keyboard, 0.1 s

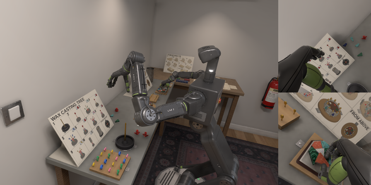R 325 709 1740, -1 100 1, -97 -2 26, 7, tips 17 31 106, 18 62 108, 7 45 62, -11 43 56, -22 42 51. L -87 376 915, -1 100 1, 84 1 -54, 96, tips 15 12 123, 21 -106 124, 4 -106 125, -13 -107 122, -28 -104 102. Base. Camera 736, 3 40 92, 100 -7 0

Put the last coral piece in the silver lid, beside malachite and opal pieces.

R> x3 thumb 1 -1 1 index 0 2 1
